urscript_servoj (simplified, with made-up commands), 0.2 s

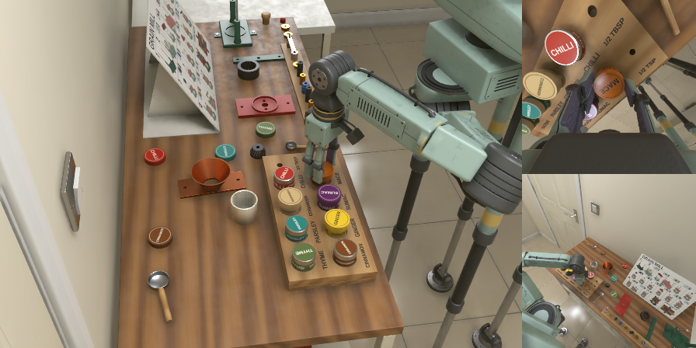R joints -73 109 62 138 -123 -93 -6, 498 -20 930, -1 0 -100, -91 -42 1, 50. Torso joints 589. Base. Camera 999 794 1817, -29 -66 -70, -92 39 1
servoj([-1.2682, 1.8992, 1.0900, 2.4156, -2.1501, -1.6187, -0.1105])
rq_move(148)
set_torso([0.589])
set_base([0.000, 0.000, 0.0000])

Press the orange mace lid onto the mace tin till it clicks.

servoj([-1.2668, 1.8996, 1.0905, 2.4145, -2.1508, -1.6190, -0.1108])
rq_move(169)
